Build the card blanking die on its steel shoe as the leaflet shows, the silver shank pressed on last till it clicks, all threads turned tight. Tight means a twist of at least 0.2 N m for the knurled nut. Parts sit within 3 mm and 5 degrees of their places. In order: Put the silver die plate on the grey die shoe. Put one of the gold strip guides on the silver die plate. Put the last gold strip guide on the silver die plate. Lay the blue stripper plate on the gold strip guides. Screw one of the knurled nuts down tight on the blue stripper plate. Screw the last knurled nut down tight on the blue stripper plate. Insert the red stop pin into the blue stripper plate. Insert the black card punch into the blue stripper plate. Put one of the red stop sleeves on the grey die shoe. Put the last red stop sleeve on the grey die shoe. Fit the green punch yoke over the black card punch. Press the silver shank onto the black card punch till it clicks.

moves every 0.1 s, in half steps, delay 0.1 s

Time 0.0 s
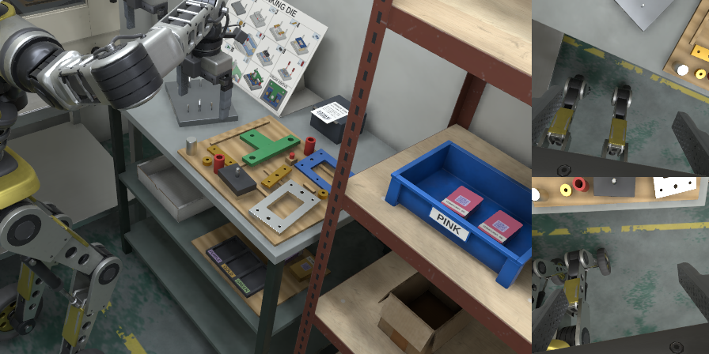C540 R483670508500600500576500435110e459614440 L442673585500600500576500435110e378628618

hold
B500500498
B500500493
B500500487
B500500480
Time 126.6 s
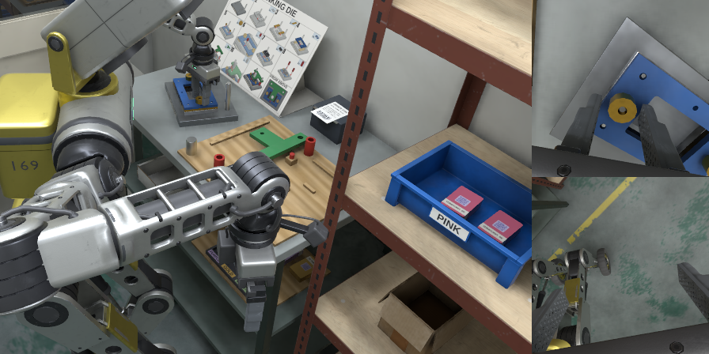C540 R509670386500600500517500401110e447616349 L475732608500600500435500576038e412645597

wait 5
L498502500
hold
hold
hold
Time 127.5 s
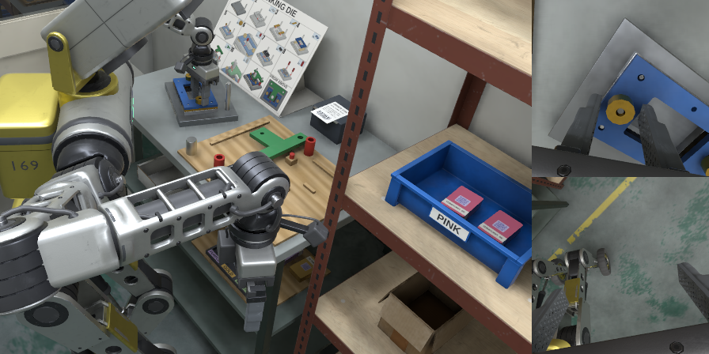C540 R509670386500600500517500401110e447616349 L475732608500600500435500576038e411645597

L502472500
L507446495
L534450474500498500500
L565472451500496500497
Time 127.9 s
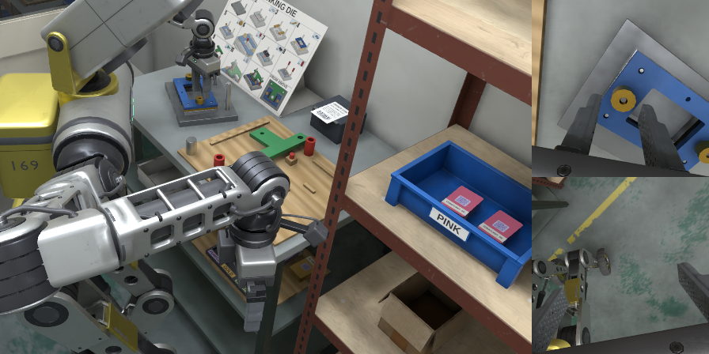C540 R509670386500600500517500401110e447616349 L476725607500600500435500576038e410644596

L583490439500494500500
L587500437500494500500
L584504435500494500500
L584506435500494500500
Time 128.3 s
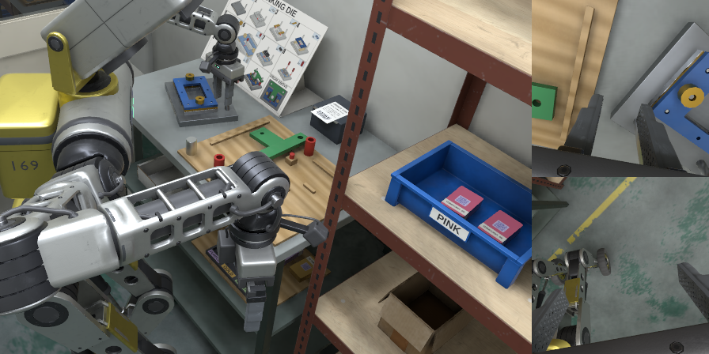C540 R509670386500600500517500401110e447616349 L494723594500600500432500573035e421652599

L587506437500494500500
L585506437500494500500
L585504437500494500500e590532481
L584506435500496500497
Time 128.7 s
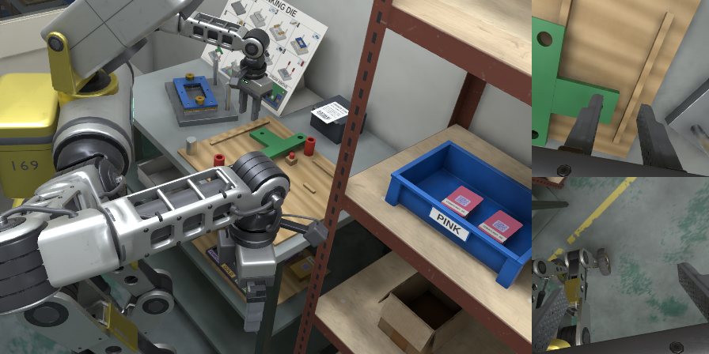C540 R509670386500600500517500401110e447616349 L515724578499600500428499569035e445664596

L583506437500496498500
L581508438500494498500
L578508442500494500500
L570512448500496500500
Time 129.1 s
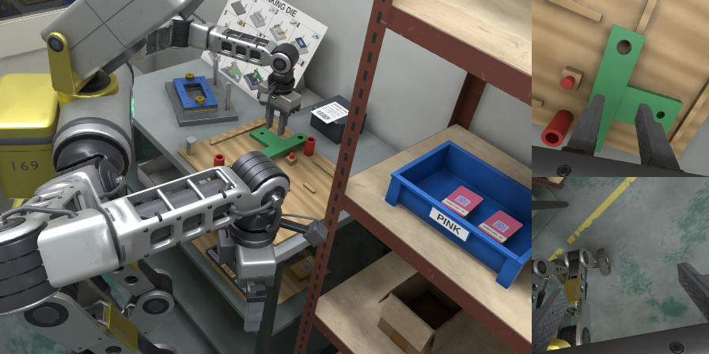C540 R509670386500600500517500401110e447616349 L531726566500600500426500567032e460669590

L554518459
L536524472502498498500
L518526487
L506524497
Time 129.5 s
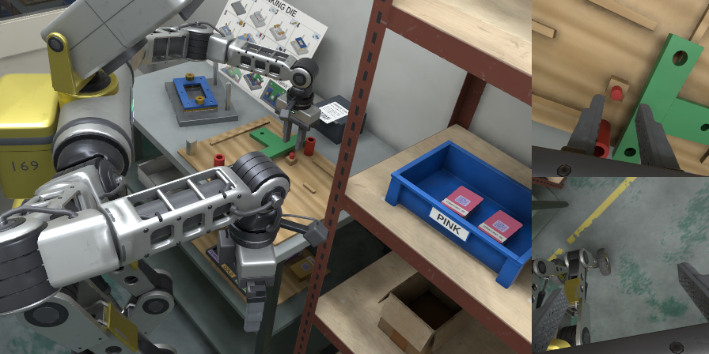C540 R509670386500600500517500401110e447616349 L541730558500600501424499565032e472672582

L500514500
L500506500
hold
hold
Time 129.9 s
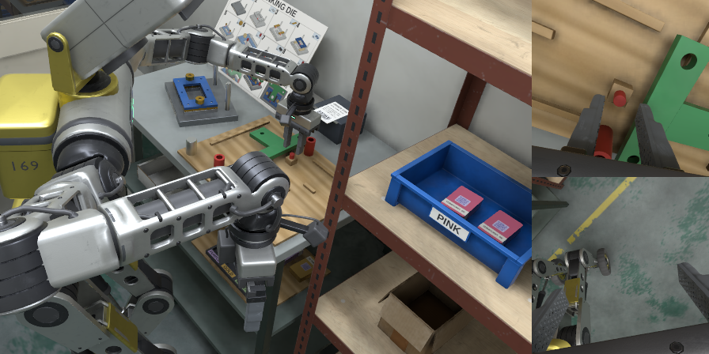C540 R509670386500600500517500401110e447616349 L541733558500600501424500565032e473673581

L500514500
L500528500
L500532500
L502524500
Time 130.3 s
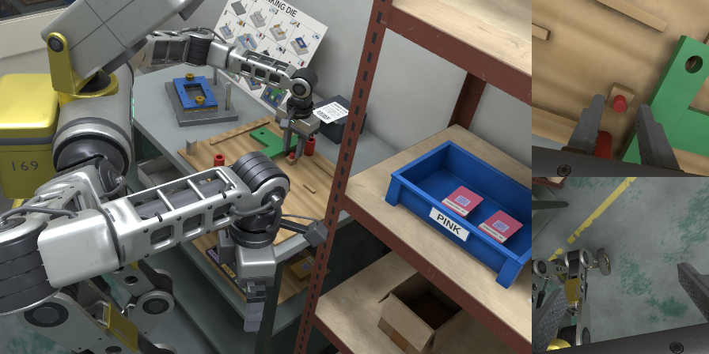C540 R509670386500600500517500401110e447616349 L541736558500600501424500565032e473675580

L500514500
hold
hold
hold
L500500500500500500468
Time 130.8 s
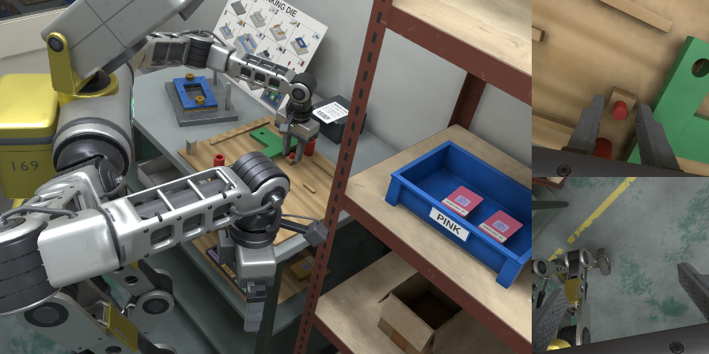C540 R509670386500600500517500401110e447616349 L541739558500600501424500565032e473676580

hold
hold
hold
L500488500
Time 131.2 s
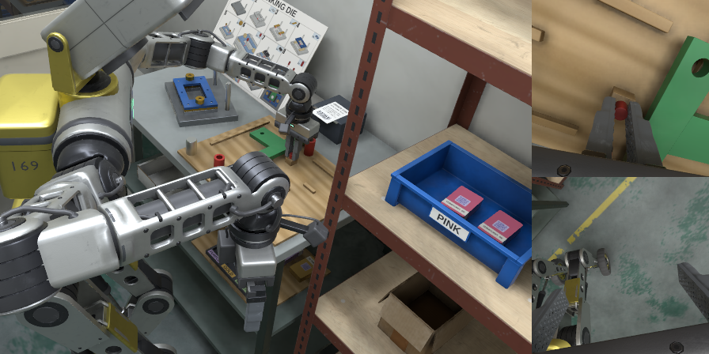C540 R509670386500600500517500401110e447616349 L541739558500600501424500565012e473676580

L500468500
L491450508
L475442520500498500500
L452448538498494502500
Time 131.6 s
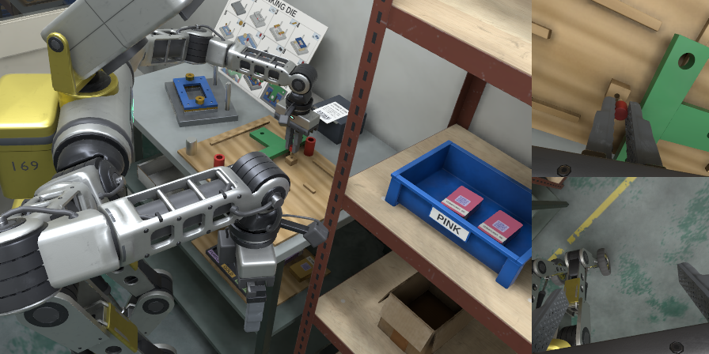C540 R509670386500600500517500401110e447616349 L540731559500600501424500565012e472674581

L430464554498492502500
L419478562500492500500
L416488565500494500500
L416492565500494500500
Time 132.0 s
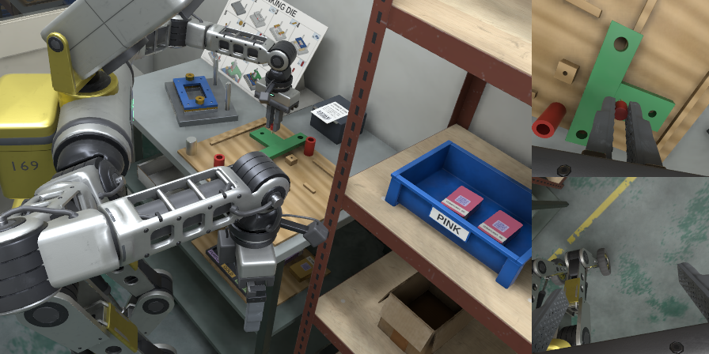C540 R509670386500600500517500401110e447616349 L525724571501600501421500561012e458669591

L416494565500492502500
L416494565500492502500
L416494565500492500500
L414494565500492500500
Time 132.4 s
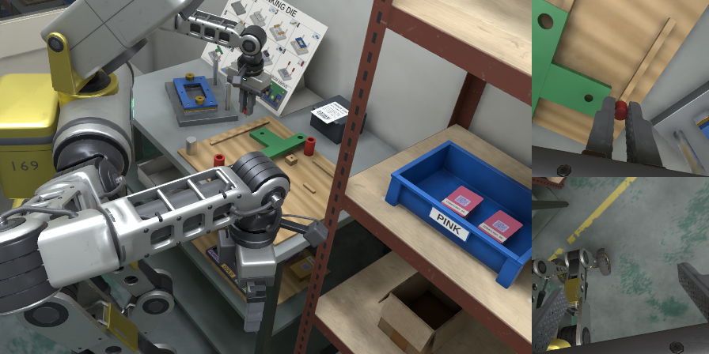C540 R509670386500600500517500401110e447616349 L506723585500600501418500557012e438662598

L414494565500492500500
L416494565500492500500
L416494565500492500500
L416494565500494502500
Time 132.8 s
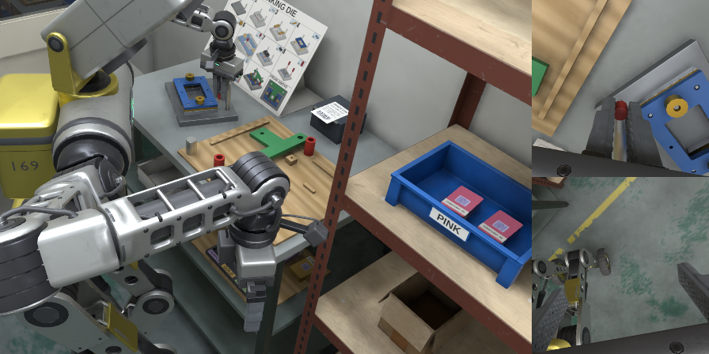C540 R509670386500600500517500401110e447616349 L485721601501600501414500551012e415647598

L416494565500494502500e438464482
L419496564502492500500e446470481
L425500559502492500500
L435508549500494500500
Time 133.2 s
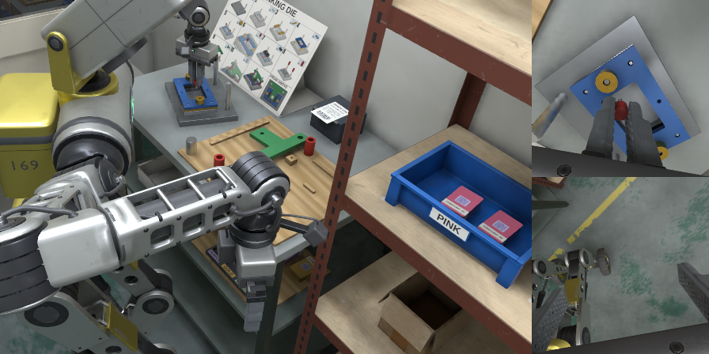C540 R509670386500600500517500401110e447616349 L467721615500600501411500546012e404640593

L452516538500496500500
L470522525
L488524510
L498518500
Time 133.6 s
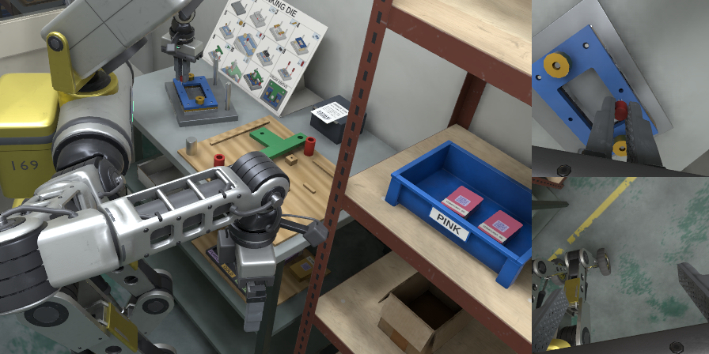C540 R509670386500600500517500401110e447616349 L460724621500600501410500544012e401638592

L500510498
hold
hold
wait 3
L502498500
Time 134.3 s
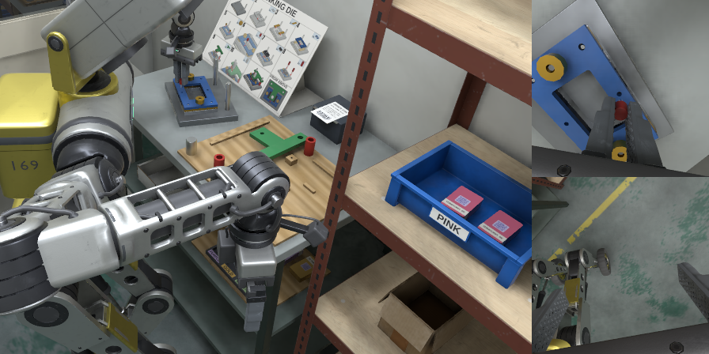C540 R509670386500600500517500401110e447616349 L460726621500600501410500545012e402638593

hold
L502500500
hold
hold
L500508500
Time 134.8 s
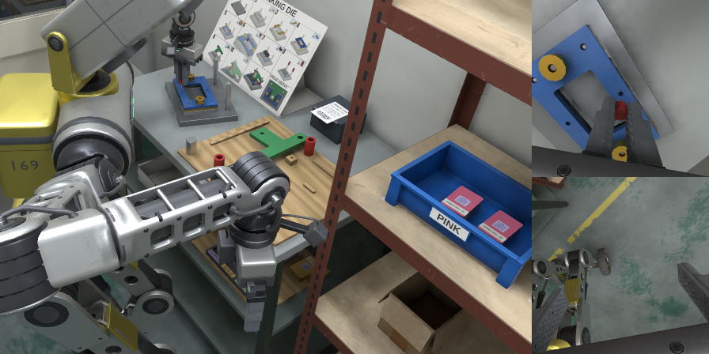C540 R509670386500600500517500401110e447616349 L461726620500600501410500545012e402638593

L500516500
L500516500
L500514500
L500512500
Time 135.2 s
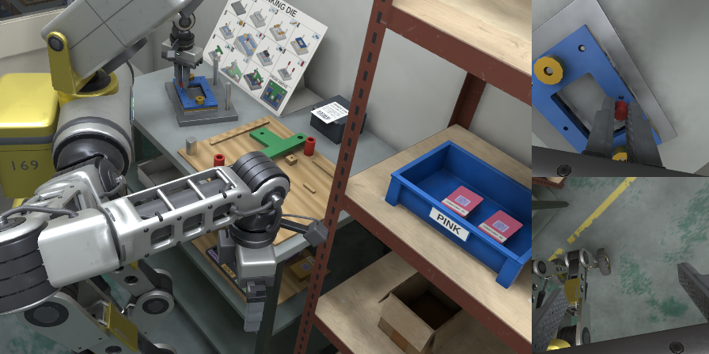C540 R509670386500600500517500401110e447616349 L461729620500600501410500545012e403639593

L500512500
L500514500
L500516500
L500516500
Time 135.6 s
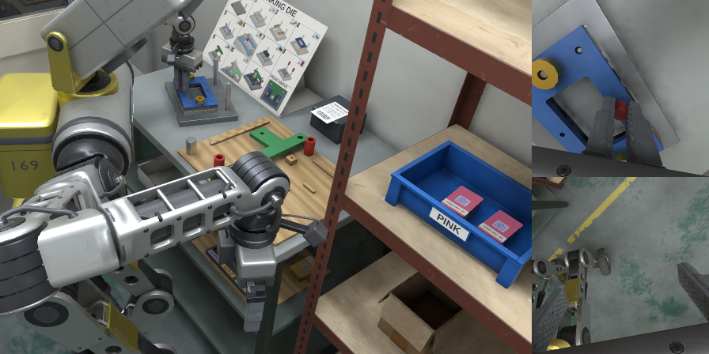C540 R509670386500600500517500401110e447616349 L461732620500600501410500545012e404640594

L500514500
L500508500
L500504500
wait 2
L500504500500500500514
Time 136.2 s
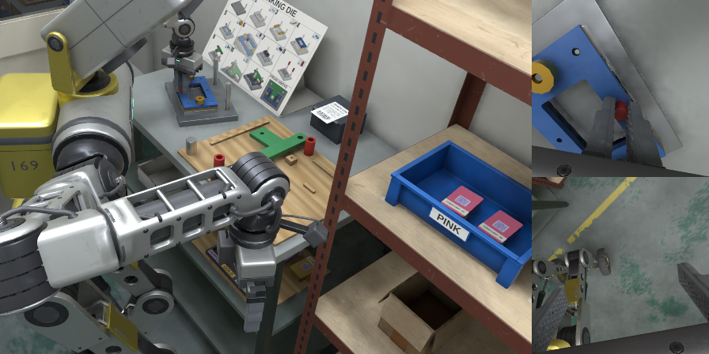C540 R509670386500600500517500401110e447616349 L461734620500600501410500544012e405641594

hold
hold
hold
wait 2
L503472493
